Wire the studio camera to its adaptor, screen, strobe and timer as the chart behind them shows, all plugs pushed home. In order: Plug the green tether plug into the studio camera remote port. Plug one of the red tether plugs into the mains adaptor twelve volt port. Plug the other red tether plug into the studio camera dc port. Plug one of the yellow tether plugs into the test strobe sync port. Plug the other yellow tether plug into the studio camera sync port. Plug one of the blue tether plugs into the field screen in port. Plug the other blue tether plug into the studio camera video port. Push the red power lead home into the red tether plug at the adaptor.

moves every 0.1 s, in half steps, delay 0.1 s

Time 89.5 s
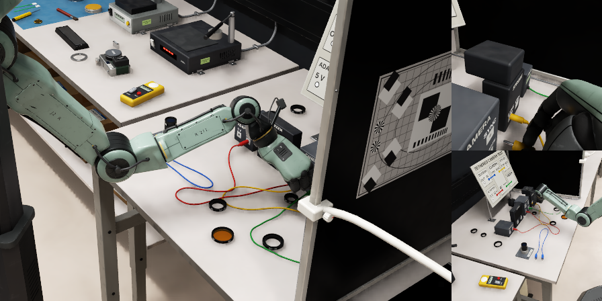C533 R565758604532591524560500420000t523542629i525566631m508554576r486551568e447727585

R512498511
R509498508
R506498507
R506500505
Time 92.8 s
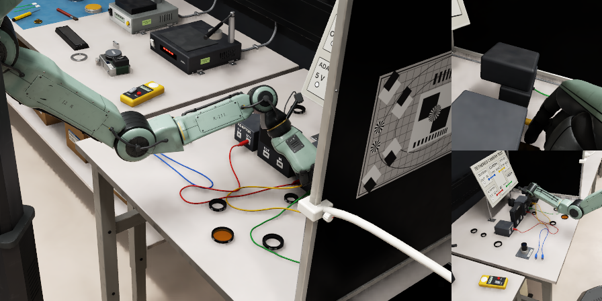C533 R571758610532593519552500414007t518538628i524573631m508554578r487550569e454719591

R495492497t502496500i500503500m500500507r500499506
R489486493501496498500t501495500i499504500r500500504
R476472484503490495500t501497500m500500503
R464460477505486494500
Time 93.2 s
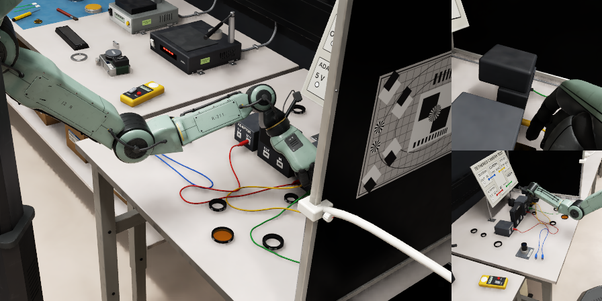C533 R570757609533592520553500415012t522534628i523578630m508553588r487548578e452720590

R454458480508482491500
R449460484509478489500
R441464493509474489500
R428470505511468488500
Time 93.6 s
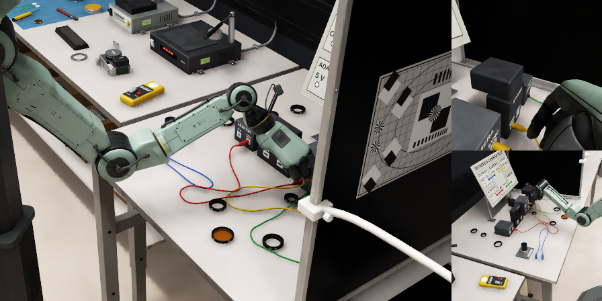C533 R560748605536589529564500423013t522534628i523579630m508552590r487548579e442731583

R417478515513466488500
R408486526515464489500
R403494531516462491500
R404498533517462493500
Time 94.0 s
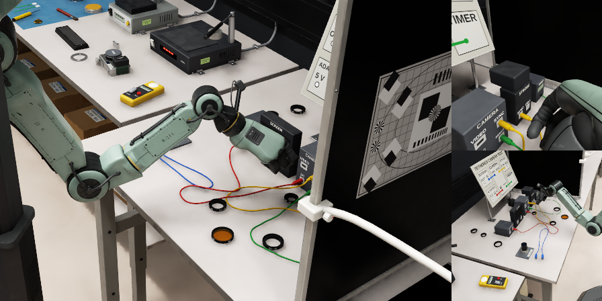C533 R542742609534582546581499441013t522534628i523579630m508552590r487548579e425741576

R404500535515460493500
R404502535513460496500
R404502535512460498500
R405500537512460498500
